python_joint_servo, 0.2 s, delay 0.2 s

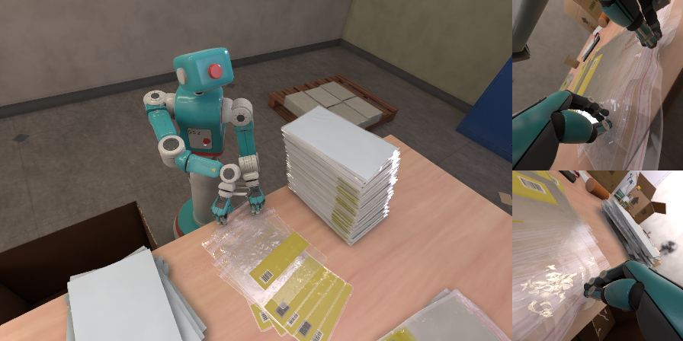R joints 89 -18 -89 59 37 -91 108, 423 122 759, 13 12 -98, 89 -46 6, 0, tips 10 28 83, 16 31 82, 5 34 84, -6 27 40, -14 26 36. L joints 18 13 5 133 -3 -93 18, 370 217 751, 21 8 -97, -92 -33 -23, 2, tips 10 -25 82, 16 -38 83, 4 -37 83, -6 -26 44, -14 -25 39. Torso joints 189. Camera 933 151 1531, -70 7 -71, 0 100 10
right.servo_j([1.558, -0.311, -1.548, 1.034, 0.644, -1.581, 1.883])
right.gripper.move(0.000)
right.move_thumb(0.010, 0.028, 0.083)
right.move_index(0.016, 0.031, 0.082)
right.move_middle(0.005, 0.034, 0.084)
right.move_ring(-0.006, 0.027, 0.040)
right.move_little(-0.014, 0.026, 0.036)
left.servo_j([0.310, 0.224, 0.080, 2.319, -0.045, -1.625, 0.313])
left.gripper.move(0.002)
left.move_thumb(0.010, -0.025, 0.082)
left.move_index(0.016, -0.038, 0.083)
left.move_middle(0.004, -0.037, 0.083)
left.move_ring(-0.006, -0.026, 0.044)
left.move_little(-0.014, -0.025, 0.039)
torso.move(0.189)

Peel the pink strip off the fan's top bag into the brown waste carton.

right.servo_j([1.569, -0.308, -1.537, 1.038, 0.650, -1.590, 1.875])
right.move_thumb(0.010, 0.040, 0.079)
right.move_index(0.014, 0.029, 0.081)
right.move_middle(0.004, 0.028, 0.081)
right.move_ring(-0.006, 0.028, 0.040)
left.servo_j([0.307, 0.222, 0.078, 2.311, -0.047, -1.614, 0.314])
left.gripper.move(0.005)
left.move_thumb(0.010, -0.022, 0.083)
left.move_index(0.015, -0.038, 0.082)
left.move_middle(0.005, -0.038, 0.083)
left.move_little(-0.014, -0.025, 0.040)
